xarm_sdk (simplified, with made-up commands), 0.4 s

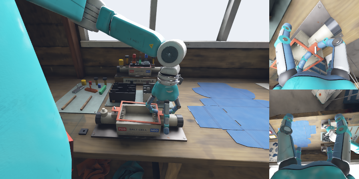R 418 30 481, 0 0 -100, 0 100 0, 126, tips 0 -73 123, 72 0 123, 0 72 123, -72 0 123. L 399 262 59, -2 2 -100, 77 -64 -2, 27, tips 0 21 111, 75 0 121, 0 -19 110, -84 0 118. Base. Head 53 28. Camera 131 73 324, 54 70 -47, 79 -61 0
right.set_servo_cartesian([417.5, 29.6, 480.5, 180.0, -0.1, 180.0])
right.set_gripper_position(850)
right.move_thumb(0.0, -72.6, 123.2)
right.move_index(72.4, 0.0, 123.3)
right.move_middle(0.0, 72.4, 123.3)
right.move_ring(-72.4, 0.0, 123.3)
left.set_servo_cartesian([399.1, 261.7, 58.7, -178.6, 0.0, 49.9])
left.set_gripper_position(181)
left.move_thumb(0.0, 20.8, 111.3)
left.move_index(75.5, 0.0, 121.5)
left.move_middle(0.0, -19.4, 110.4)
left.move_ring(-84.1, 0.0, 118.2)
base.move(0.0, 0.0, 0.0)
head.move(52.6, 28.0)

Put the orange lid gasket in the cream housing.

right.set_servo_cartesian([417.8, 29.3, 480.4, 180.0, -0.2, 180.0])
right.move_middle(0.0, 72.3, 123.3)
left.set_servo_cartesian([400.6, 261.1, 56.4, -178.8, -0.1, 50.0])
left.set_gripper_position(229)
left.move_thumb(0.0, 24.7, 110.9)
left.move_index(75.6, 0.0, 121.4)
left.move_middle(0.0, -24.1, 111.4)
left.move_ring(-84.1, 0.0, 118.7)
base.move(-0.3, 0.0, 0.0)
